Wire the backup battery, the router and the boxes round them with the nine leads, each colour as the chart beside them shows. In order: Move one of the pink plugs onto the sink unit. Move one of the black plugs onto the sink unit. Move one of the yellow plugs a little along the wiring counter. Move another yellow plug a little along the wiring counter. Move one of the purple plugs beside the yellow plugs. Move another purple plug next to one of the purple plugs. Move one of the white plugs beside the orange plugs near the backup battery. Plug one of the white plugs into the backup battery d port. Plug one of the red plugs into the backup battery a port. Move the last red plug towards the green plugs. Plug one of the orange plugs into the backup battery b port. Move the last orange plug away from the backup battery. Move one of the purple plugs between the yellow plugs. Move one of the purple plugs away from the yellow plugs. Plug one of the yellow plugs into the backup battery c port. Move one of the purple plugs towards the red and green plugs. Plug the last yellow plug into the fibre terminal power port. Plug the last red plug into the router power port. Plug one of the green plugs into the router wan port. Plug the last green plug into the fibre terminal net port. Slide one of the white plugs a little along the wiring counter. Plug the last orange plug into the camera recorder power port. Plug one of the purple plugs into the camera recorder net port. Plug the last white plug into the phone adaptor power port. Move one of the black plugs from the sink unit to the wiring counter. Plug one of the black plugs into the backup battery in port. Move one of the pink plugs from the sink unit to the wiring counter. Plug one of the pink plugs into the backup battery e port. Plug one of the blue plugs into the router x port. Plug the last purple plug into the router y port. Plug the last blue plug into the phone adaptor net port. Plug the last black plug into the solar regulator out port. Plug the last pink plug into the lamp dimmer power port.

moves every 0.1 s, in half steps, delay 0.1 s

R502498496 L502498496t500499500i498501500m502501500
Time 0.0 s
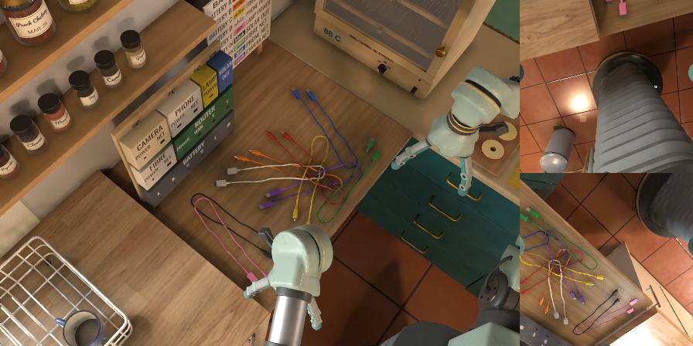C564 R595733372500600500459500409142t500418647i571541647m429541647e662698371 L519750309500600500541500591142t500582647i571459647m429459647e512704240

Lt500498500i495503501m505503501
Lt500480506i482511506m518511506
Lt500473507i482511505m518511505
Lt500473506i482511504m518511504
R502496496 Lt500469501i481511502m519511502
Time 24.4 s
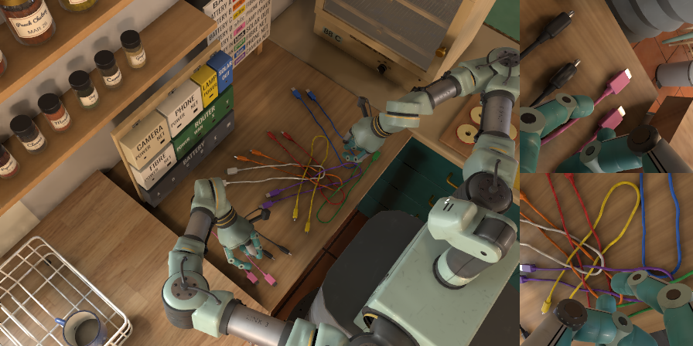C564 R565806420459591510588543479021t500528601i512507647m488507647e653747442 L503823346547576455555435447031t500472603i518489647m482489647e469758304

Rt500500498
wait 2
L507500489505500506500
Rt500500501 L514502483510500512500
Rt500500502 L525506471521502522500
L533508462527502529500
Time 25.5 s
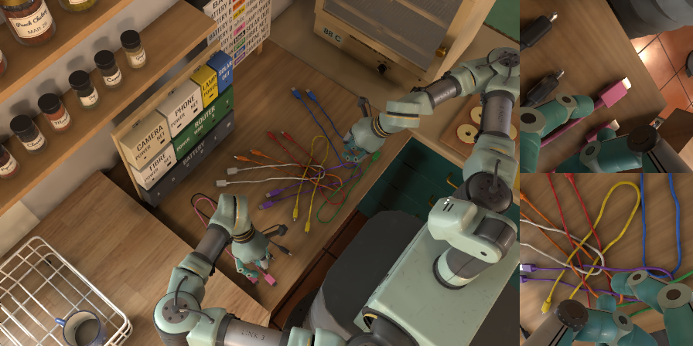C564 R565806420459590510588543479021t500528602i512507647m488507647e653747442 L509826339528592472566460436031t500472603i518489647m482489647e465759291

L531518469525500523500
L522522479518500516500
L511522488
Rt500500501 L505518493
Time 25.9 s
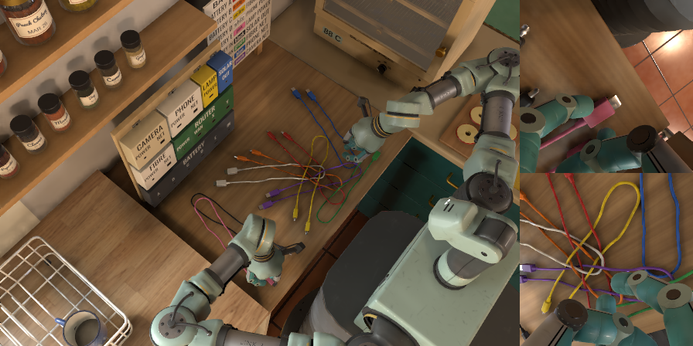C564 R565806420459591510588543479021t500528600i512507647m488507647e653747442 L514829335515598485570478432031t500472603i518489647m482489647e465761287

Rt500500502 L502512496
Lm501499500
Li500498501m501498501
Li500496501m502496501
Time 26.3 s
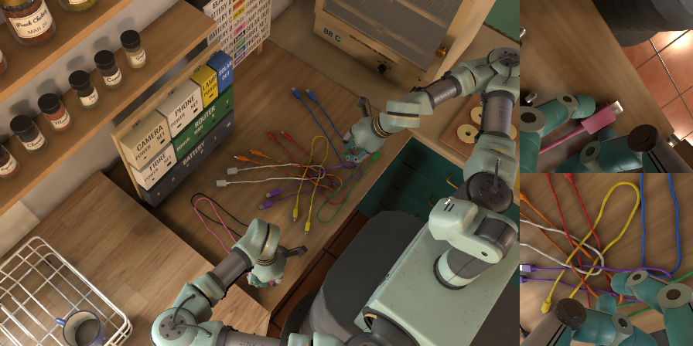C564 R565806420459590510588543479021t500528602i512507647m488507647e653747442 L514830335514598487570481432030t500472603i518491646m481491646e465762287

Rt500500499 Li501495502m502495502
Rt500500498 Li501494502m502494502
L500508494i501493503m502493502
L500504494
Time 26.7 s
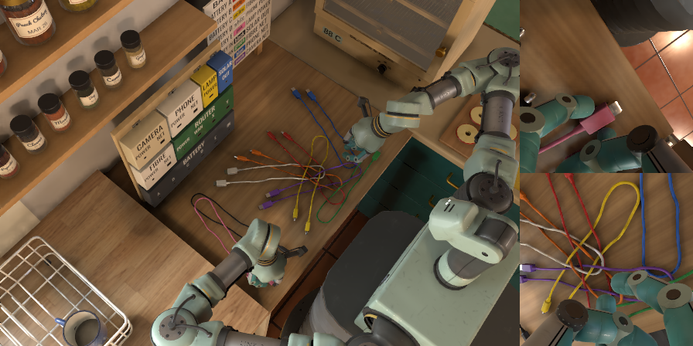C564 R565806420459590510588543479021t500528601i512507647m488507647e653747442 L514830334514598486570481432031t500472603i518489646m482490647e465761287

hold
Rt500500501 L500504497
Rt500500502 Li500502499m498503499
Lm496505499
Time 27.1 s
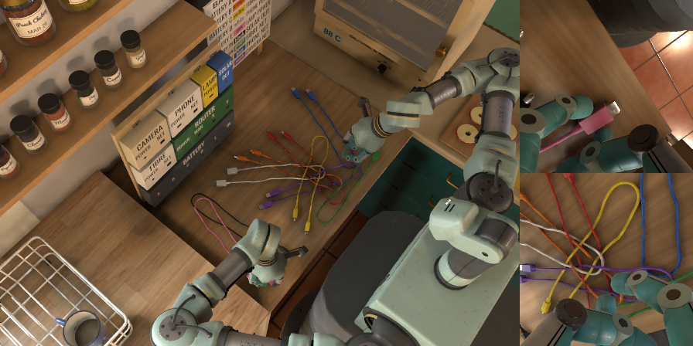C564 R565806420459591510588543479021t500528601i512507647m488507647e653747442 L514830334514598486570480432031t500472603i518489647m483488647e465761287

Li501504498m495506498
Li502502499m495505499
Rt500500499 Li492506500m508506500
Rt500500498 Li492503501m514503497
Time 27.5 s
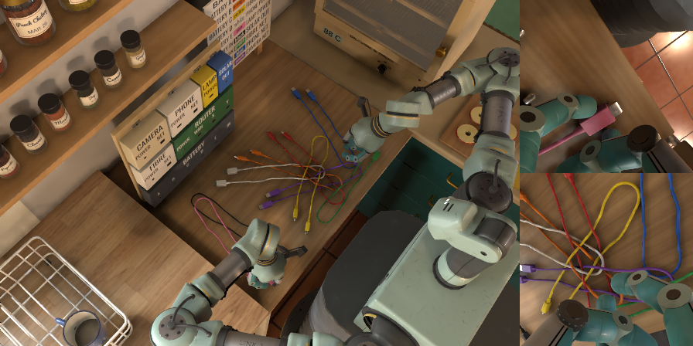C564 R565806420459591510588542479021t500528602i512507647m488507647e653747442 L514831335514598486570480432029t500472603i517493645m480495645e465762287

Li487504497m516500497
Li484504493m520498492
Li484504492m522498490
Rt500500501
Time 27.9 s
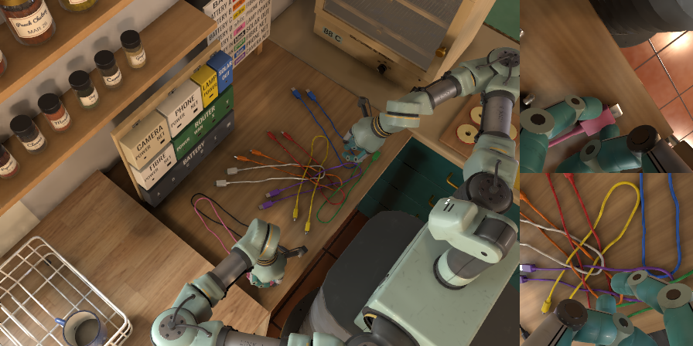C564 R565806420459591510588543479021t500528600i512507647m488507647e653747442 L514830335514598486570480432023t500472603i514495646m486494646e465762287

Rt500500502
Li484502493m520502491
Li483501493
Lt500500499i483500493m518504490
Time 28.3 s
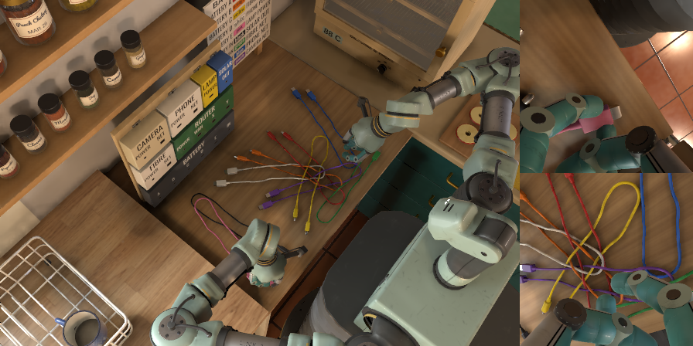C564 R565806420459591510588543479021t500528602i512507647m488507647e653747442 L514830334514598486570480432023t500472603i515496646m487493646e465762287

Rt500500499
Rt500500498
hold
hold
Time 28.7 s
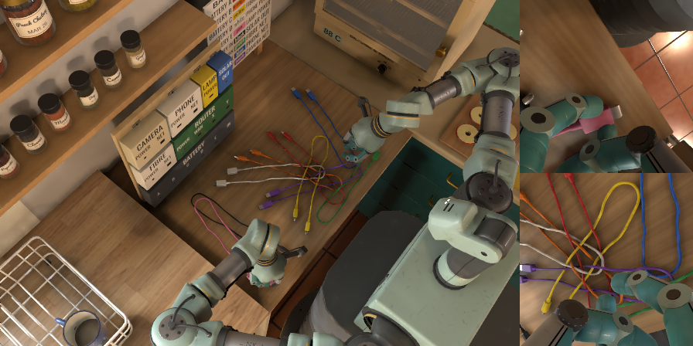C564 R565806420459591510588543479021t500528601i512507647m488507647e653747442 L514830334515598486570480432022t500472602i515496646m487494645e465762287

hold
Rt500500501 L502492496
Rt500500502 L502484496
L503464495499498498500
L503446495497494497500
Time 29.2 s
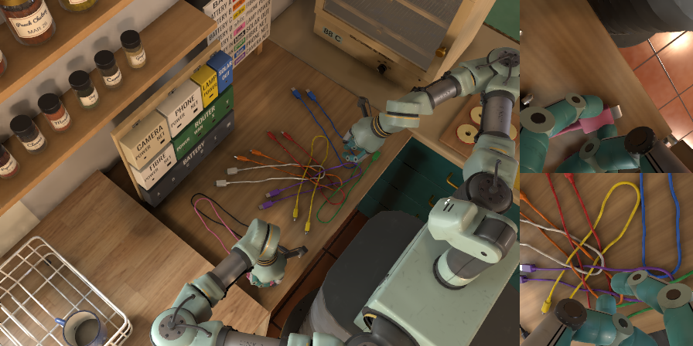C564 R565806420459591510588542479021t500528602i512507647m488507647e653747442 L514829334515598486570480432022t500472602i515496646m488494645e464761287

L503426495495484494500
Rt500500499 L500412497491474489500
Rt500500498 L494402500487466485500
L490396503486460480500
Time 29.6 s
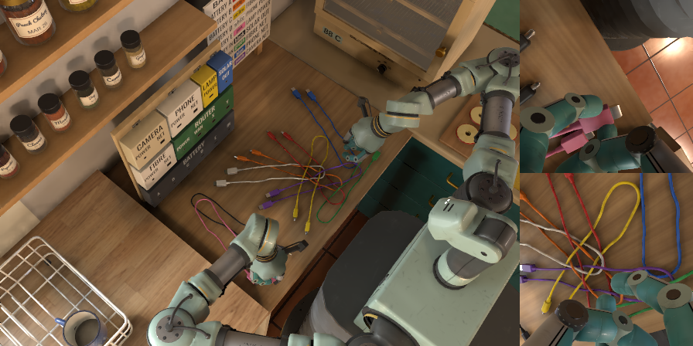C564 R565806420459591510588543479021t500528602i512507647m488507647e653747442 L515818334519597484575475439022t500472602i515496646m488494645e463755285

L482396507486456478500
L476396509488454476500
Rt500500501 L472396513489454478500
Rt500500502 L468396514491454476500
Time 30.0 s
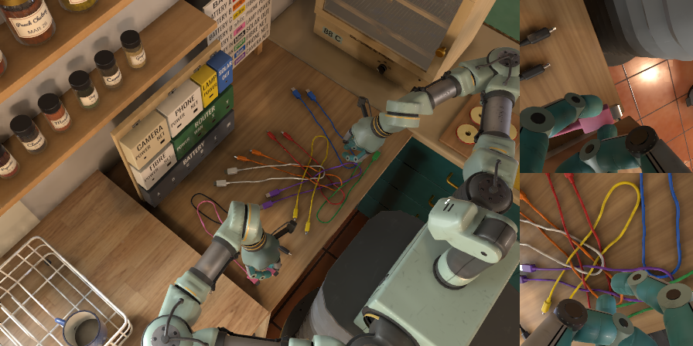C564 R565806420459591510588543479021t500528600i512507647m488507647e653747442 L512802335535592484584462461022t500472602i515496646m488494645e463749280

L466398515492456475500
L463400515494454474500
L463400515495456475500
Rt500500499 L462402517497454474500
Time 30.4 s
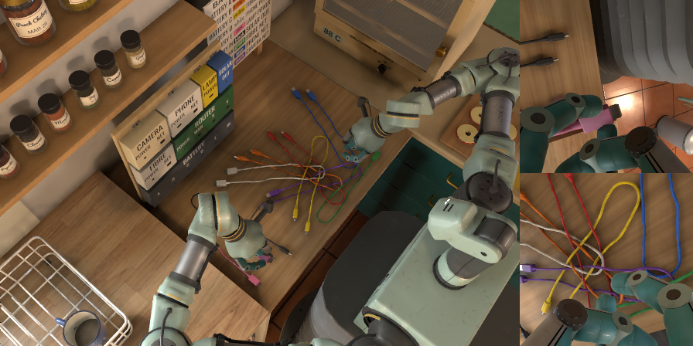C564 R565806420459591510588543479021t500528602i512507647m488507647e653747442 L507785338550586491584449484022t500472602i515496646m488494645e462744275

Rt500500498 L462402517498454476500
L460402518499454474500
L460402515502456475500
L460402515504456473500
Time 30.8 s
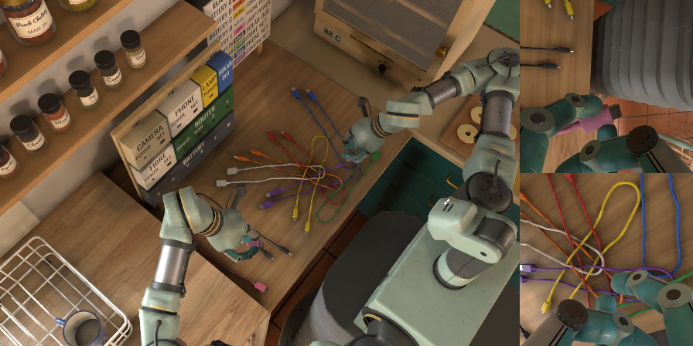C564 R565806420459591510588542479021t500528601i512507647m488507647e653747442 L501770342562578504578438505022t500472602i515496646m488494645e462742271

Rt500500501 L462402514505454475500
Rt500500502 L462402514506454476500
L463402512508454475500
L466402513511454475500
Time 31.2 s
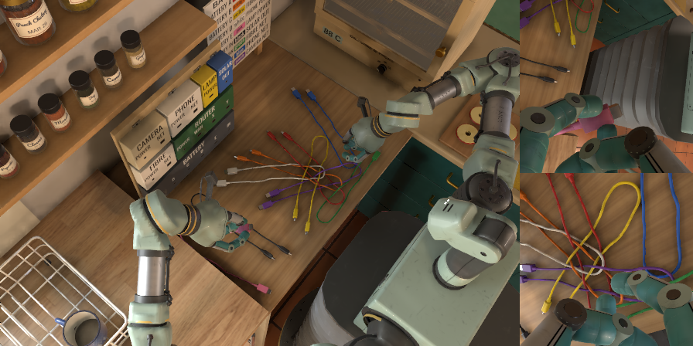C564 R565806420459591510588542479021t500528602i512507647m488507647e653747442 L495754345569569523565427522022t500472602i515496646m488494645e463740266

L468402511512454477500
Rt500500499 L469402510513454478500
Rt500500498 L469400510513454478500
L471400509516454479500
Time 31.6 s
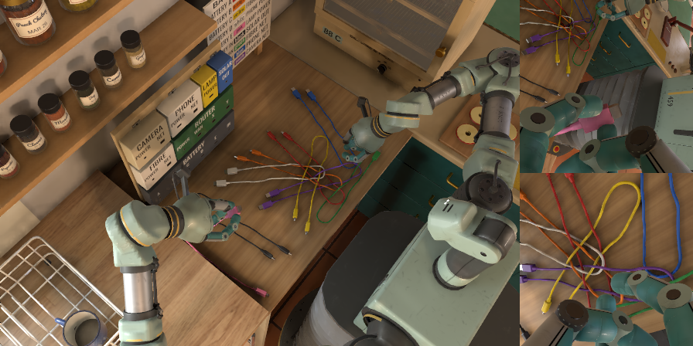C564 R565806420459591510588542479021t500528602i512507647m488507647e653747442 L489738348569558545548418531022t500472602i515496646m488494645e463739261

L474400509517454480500
L477400506519454482500
Rt500500501 L480398507520454483500
Rt500500502 L481398505520454483500
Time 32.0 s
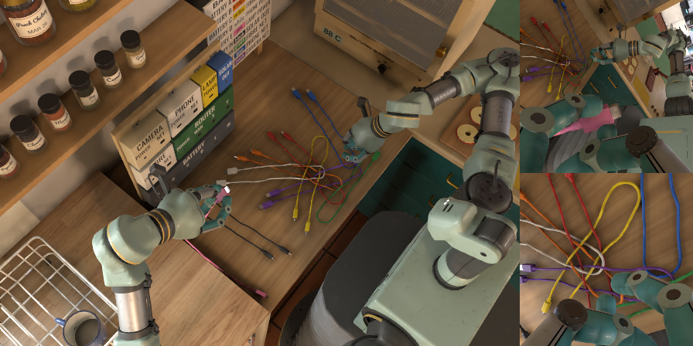C564 R565806420459591510588542479021t500528600i512507647m488507647e653747442 L484722350560546566531411533022t500472602i515496646m488494645e464737256

L483398504521454485500
L485398504522454486500
L487398503524454488500
Rt500500499 L490396503525454489500
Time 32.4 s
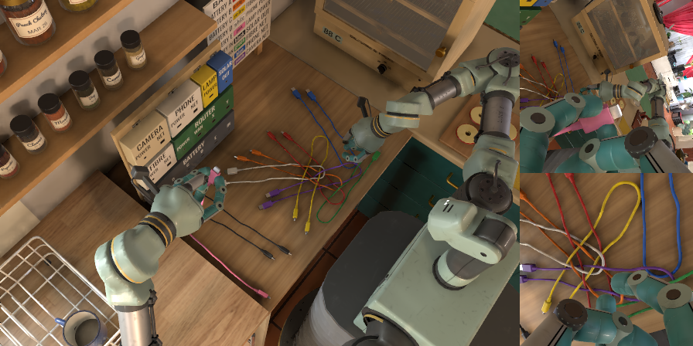C564 R565806420459591510588542479021t500528602i512507647m488507647e653747442 L481706352544533584515405529022t500472602i515496646m488494645e466734252

Rt500500498 L491396502525454492500
L496396501525454492500
L497396500526454494500
L500396500527454495500e516452484
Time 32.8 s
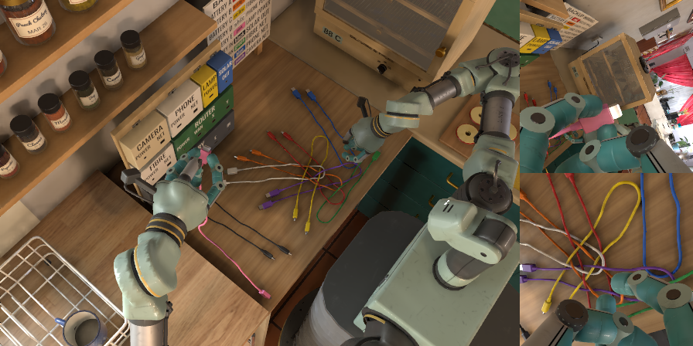C564 R565806420459591510588542479021t500528601i512507647m488507647e653747442 L478689353522519596505402519022t500472602i515496646m488494645e467729249

Rt500500501 L502398499526456497500
Rt500500502 L504404499524458498500
L506422498520466499500
L506442498516474500500
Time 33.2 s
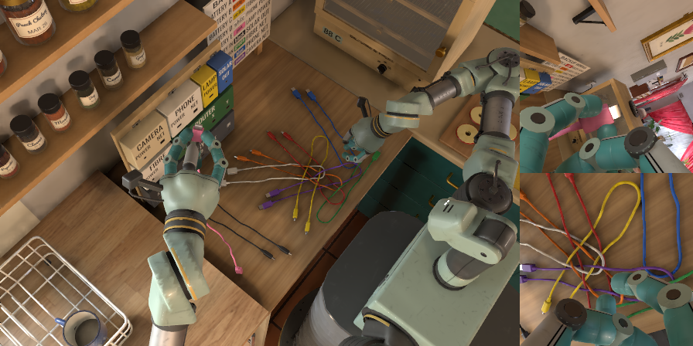C564 R565806420459591510588542479021t500528602i512507647m488507647e653747442 L478673353499505600500400505022t500472602i515496647m488494645e470721247

L503466497
Rt500500499
Rt500500498 L500492497
hold
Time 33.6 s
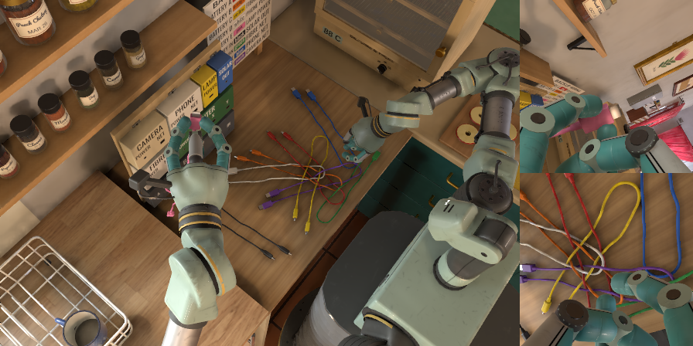C564 R565806420459591510588542479021t500528602i512507647m488507647e653747442 L478668353490500600500400500022t500472602i515496647m488494645e471718247

hold
hold
Rt500500501
Rt500500502
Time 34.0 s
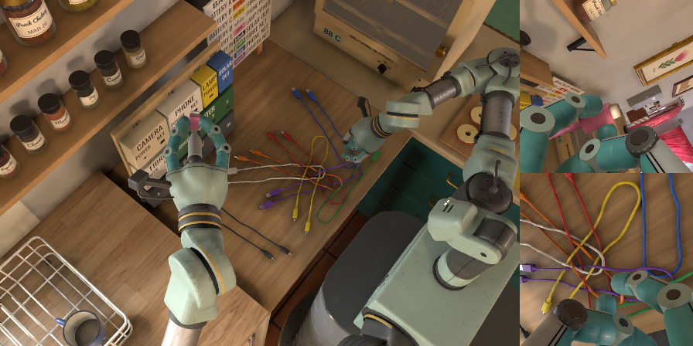C564 R565806420459591510588542479021t500528600i512507647m488507647e653747442 L477668353490500600500400500022t500472602i515496647m488494645e471718248

hold
hold
hold
Rt500500499
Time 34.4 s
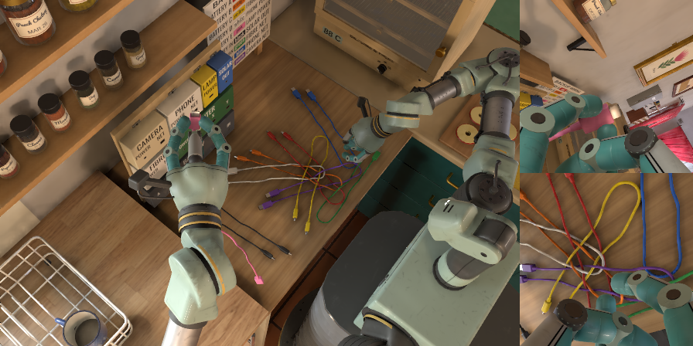C564 R565806420459591510588542479021t500528603i512507647m488507647e653747442 L478668353490500600500400500022t500472602i515496647m488494645e471718248

Rt500500498
hold
hold
hold
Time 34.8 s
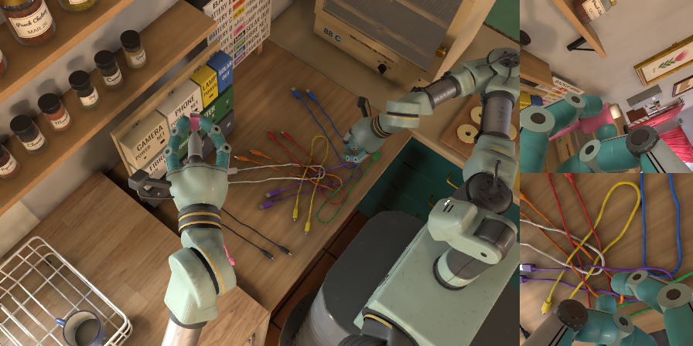C564 R565806420459591510588542479021t500528601i512507647m488507647e653747442 L477668353490500600500400500022t500472602i515496647m488494645e471718248

Rt500500501
Rt500500502
hold
hold
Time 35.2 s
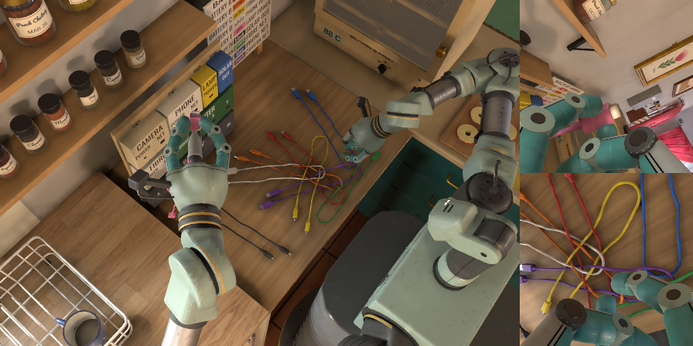C564 R565806420459591510588542479021t500528602i512507647m488507647e653747442 L477668353490500600500400500022t500472602i515496647m488494645e471718248

hold
Rt500500499
Rt500500498
hold
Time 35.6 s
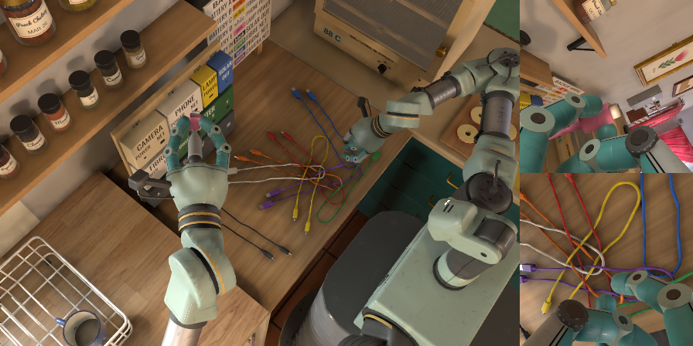C564 R565806420459591510588542479021t500528602i512507647m488507647e653747442 L477668353490500600500400500022t500472602i515496647m488494645e471718248

hold
hold
Rt500500501
Rt500500502
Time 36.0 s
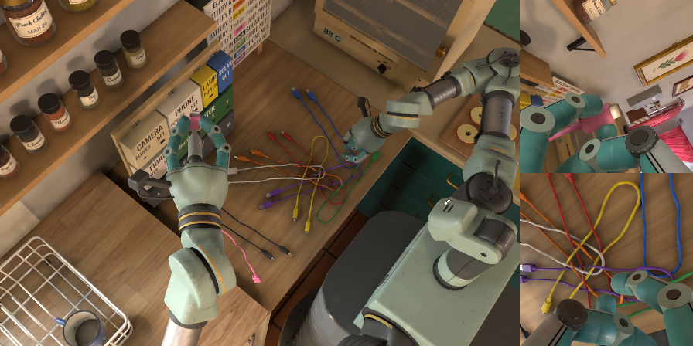C564 R565806420459591510588542479021t500528600i512507647m488507647e653747442 L477668353490500600500400500022t500472602i515496647m488494645e471718248

hold
hold
hold
Rt500500499
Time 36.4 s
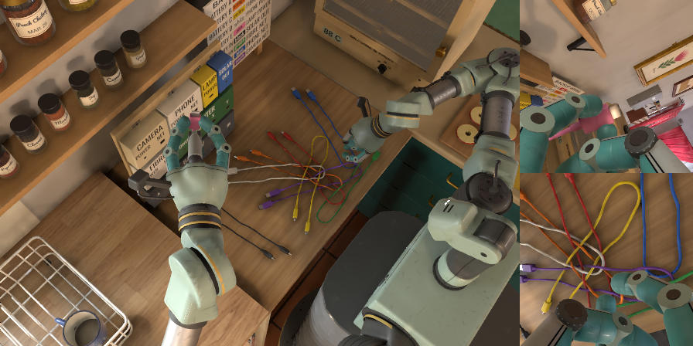C564 R565806420459591510588542479021t500528603i512507647m488507647e653747442 L477668353490500600500400500022t500472602i515496647m488494645e471718248

Rt500500498
hold
hold
hold
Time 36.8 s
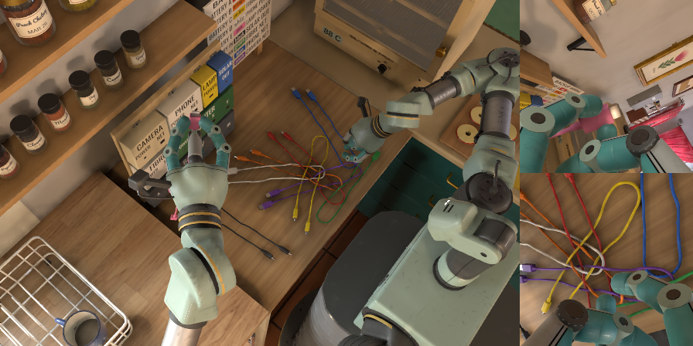C564 R565806420459591510588542479021t500528601i512507647m488507647e653747442 L477668353490500600500400500022t500472602i515496647m488494645e471718248

Rt500500501
Rt500500502
hold
hold
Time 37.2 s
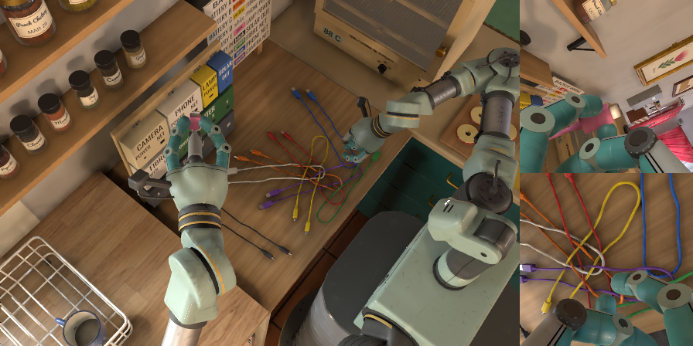C564 R565806420459591510588542479021t500528602i512507647m488507647e653747442 L477668353490500600500400500022t500472602i515496647m488494645e471718248

hold
Rt500500499
Rt500500498
hold
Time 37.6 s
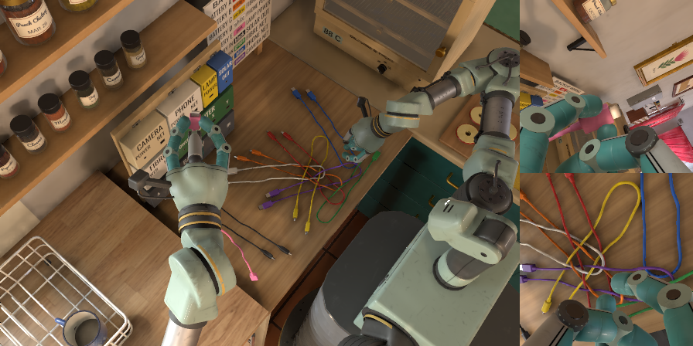C564 R565806420459591510588542479021t500528602i512507647m488507647e653747442 L477668353490500600500400500022t500472602i515496647m488494645e471718248

hold
hold
Rt500500501
Rt500500502
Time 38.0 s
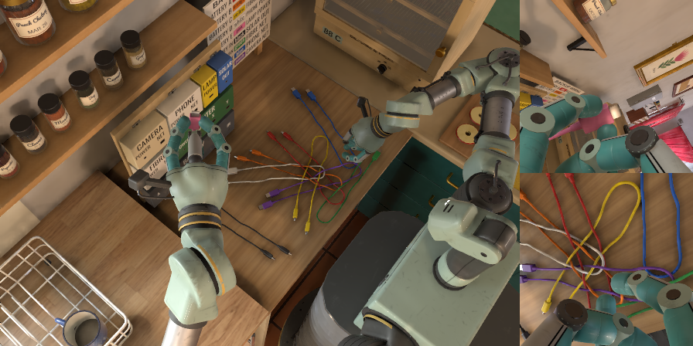C564 R565806420459591510588542479021t500528600i512507647m488507647e653747442 L477668353490500600500400500022t500472602i515496647m488494645e471718248

hold
hold
hold
Rt500500499
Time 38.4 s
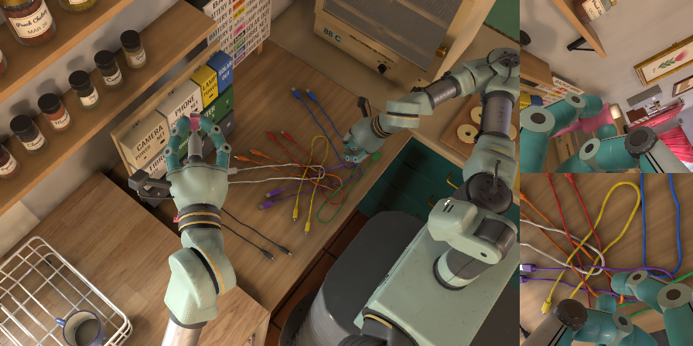C564 R565806420459591510588542479021t500528603i512507647m488507647e653747442 L477668353490500600500400500022t500472602i515496647m488494645e471718248

Rt500500498
hold
hold
hold
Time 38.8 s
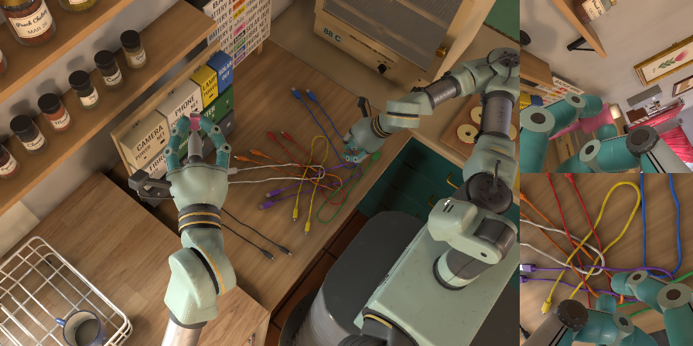C564 R565806420459591510588542479021t500528601i512507647m488507647e653747442 L477668353490500600500400500022t500472602i515496647m488494645e471718248

Rt500500501
Rt500500502
hold
hold
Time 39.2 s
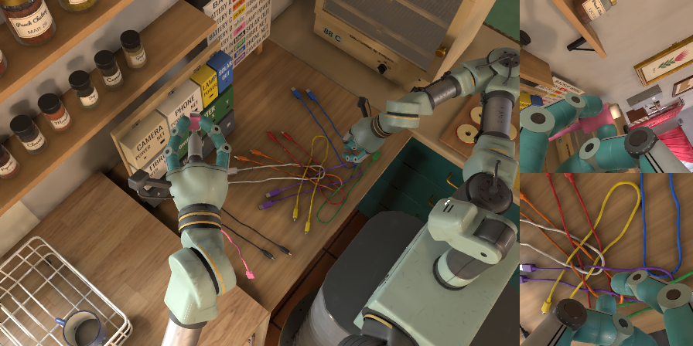C564 R565806420459591510588542479021t500528602i512507647m488507647e653747442 L477668353490500600500400500022t500472602i515496647m488494645e471718248

hold
Rt500500499
Rt500500498
hold
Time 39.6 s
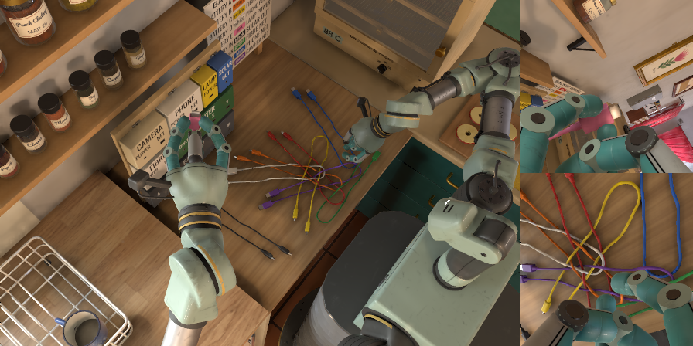C564 R565806420459591510588542479021t500528602i512507647m488507647e653747442 L477668353490500600500400500022t500472602i515496647m488494645e471718248

hold
hold
Rt500500501
Rt500500502
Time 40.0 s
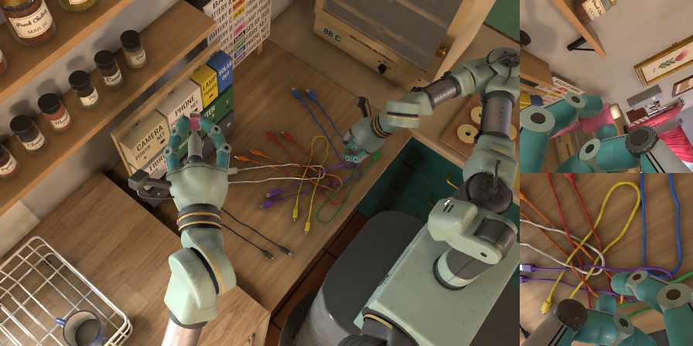C564 R565806420459591510588542479021t500528600i512507647m488507647e653747442 L477668353490500600500400500022t500472602i515496647m488494645e471718248

hold
hold
hold
Rt500500499
